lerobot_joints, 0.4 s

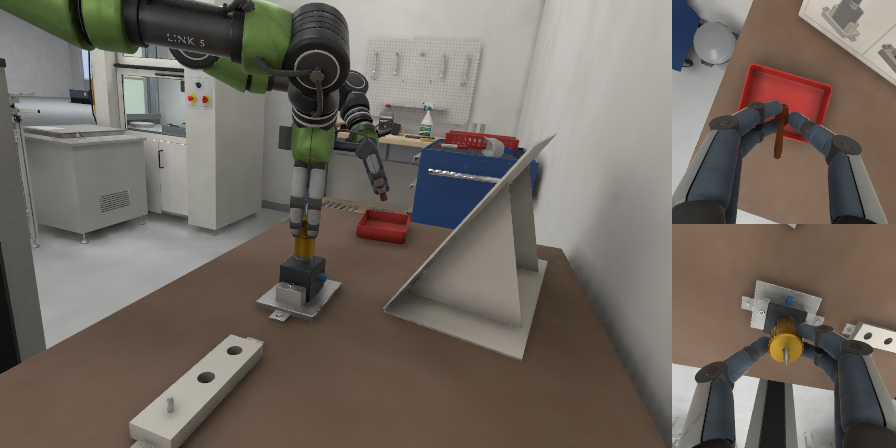R joints -25 28 58 39 -82 94, 556 78 120, -1 -2 -100, 30 -96 1, 28, tips 0 -22 145, 12 22 147, -12 22 147. L joints 35 18 67 46 -82 55, 593 461 107, 40 11 -91, 25 -97 0, 7, tips 0 13 145, 12 -11 147, -12 -11 146. Torso joints 829. Base. Camera 747 -446 296, -26 92 -30, 95 29 8
{"right_j1.pos": -25.2, "right_j2.pos": 27.8, "right_j3.pos": 58.3, "right_j4.pos": 39.4, "right_j5.pos": -82.4, "right_j6.pos": 94.2, "right_grip.pos": 22, "right_thumb_x.pos": 0.0, "right_thumb_y.pos": -22.4, "right_thumb_z.pos": 144.8, "right_index_x.pos": 11.5, "right_index_y.pos": 22.2, "right_index_z.pos": 146.7, "right_middle_x.pos": -11.5, "right_middle_y.pos": 22.3, "right_middle_z.pos": 146.6, "left_j1.pos": 35.2, "left_j2.pos": 18.1, "left_j3.pos": 67.5, "left_j4.pos": 46.1, "left_j5.pos": -82.4, "left_j6.pos": 55.2, "left_grip.pos": 5, "left_thumb_x.pos": 0.0, "left_thumb_y.pos": 12.7, "left_thumb_z.pos": 144.8, "left_index_x.pos": 11.5, "left_index_y.pos": -10.8, "left_index_z.pos": 146.5, "left_middle_x.pos": -11.5, "left_middle_y.pos": -11.2, "left_middle_z.pos": 146.1, "t1.pos": 828.9, "forward.pos": 0.0, "left.pos": 0.0, "turn_left.pos": 0.0}

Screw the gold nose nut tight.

{"right_j1.pos": -25.2, "right_j2.pos": 27.6, "right_j3.pos": 58.5, "right_j4.pos": 39.6, "right_j5.pos": -82.0, "right_j6.pos": 94.4, "right_grip.pos": 29, "right_thumb_x.pos": 0.0, "right_thumb_y.pos": -27.7, "right_thumb_z.pos": 145.2, "right_index_x.pos": 11.5, "right_index_y.pos": 27.5, "right_index_z.pos": 147.0, "right_middle_x.pos": -11.5, "right_middle_y.pos": 28.0, "right_middle_z.pos": 146.8, "left_j1.pos": 35.2, "left_j2.pos": 18.1, "left_j3.pos": 67.3, "left_j4.pos": 46.1, "left_j5.pos": -82.4, "left_j6.pos": 55.2, "left_grip.pos": 0, "left_thumb_x.pos": 0.0, "left_thumb_y.pos": 9.4, "left_thumb_z.pos": 143.7, "left_index_x.pos": 11.5, "left_index_y.pos": -8.4, "left_index_z.pos": 146.1, "left_middle_x.pos": -11.5, "left_middle_y.pos": -6.8, "left_middle_z.pos": 145.0, "t1.pos": 828.9, "forward.pos": 0.0, "left.pos": -0.1, "turn_left.pos": 0.0}
